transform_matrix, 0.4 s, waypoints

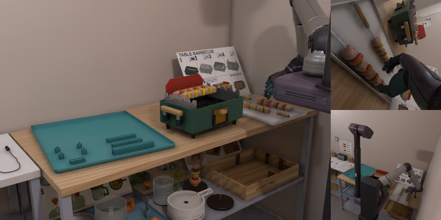R 490 -281 63, 52 0 -86, 0 100 0, 37, tips 15 21 124, 23 73 126, 7 73 125, -10 40 66, -21 39 59. Base. Camera -625 1162 520, 78 -56 -29, -58 -81 -1
matrix: -0.856 -0.005 0.516 0.490 -0.003 1.000 0.003 -0.281 -0.516 0.001 -0.856 0.063; gripper: 0.037; thumb: 0.015 0.021 0.124; index: 0.023 0.073 0.126; middle: 0.007 0.073 0.125; ring: -0.010 0.040 0.066; little: -0.021 0.039 0.059
base: 0.000 0.000 0.000

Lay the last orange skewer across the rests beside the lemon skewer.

matrix: -0.857 -0.005 0.515 0.491 -0.007 1.000 -0.003 -0.283 -0.515 -0.007 -0.857 0.030; thumb: 0.014 0.021 0.124; little: -0.022 0.039 0.059
